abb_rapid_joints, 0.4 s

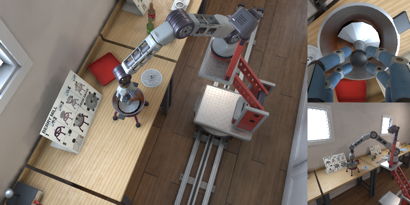R joints -49 49 77 0 53 -11, 593 505 218, 0 0 -100, 51 86 0, 25, tips 19 -20 146, 18 20 146, -18 21 146, -18 -21 147. Torso joints 596. Base. Camera 156 1130 1703, 17 -39 -91, -94 -35 -2
MoveAbsJ [-48.5,49.4,77.3,-0.1,53.0,-10.8], vmax, fine, tool0;
g_MoveTo 24.7;
Set_thumb [18.7,-20.5,146.1];
Set_index [18.4,20.2,146.2];
Set_middle [-18.4,20.6,146.3];
Set_ring [-18.4,-20.9,146.6];
Set_torso [595.8];
Set_base [0.0,0.0,0.0];

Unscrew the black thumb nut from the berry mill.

MoveAbsJ [-48.6,49.5,77.2,-0.3,53.3,43.5], vmax, fine, tool0;
g_MoveTo 24.9;
Set_thumb [18.8,-20.4,146.1];
Set_index [18.4,20.1,146.3];
Set_middle [-18.4,20.4,146.3];
Set_ring [-18.4,-20.7,146.7];
Set_base [0.0,-0.2,0.0];
